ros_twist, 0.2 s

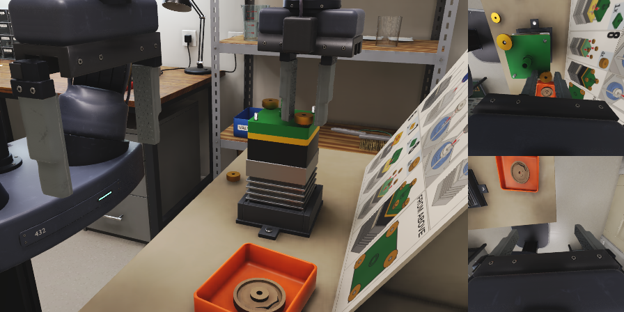R 450 -190 176, 0 0 -100, 9 -100 0, 110. L 545 47 164, 0 0 -100, 100 -2 0, 31. Camera 691 -430 301, -42 83 -37, 89 46 0

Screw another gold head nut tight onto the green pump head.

right_twist: {linear: {x: 0.000, y: 0.000, z: 0.000}, angular: {x: 0.00, y: 0.00, z: 0.00}}
right_gripper: {position: 0.110}
left_twist: {linear: {x: 0.000, y: -0.002, z: 0.000}, angular: {x: 0.01, y: -0.04, z: 2.11}}
left_gripper: {position: 0.031}
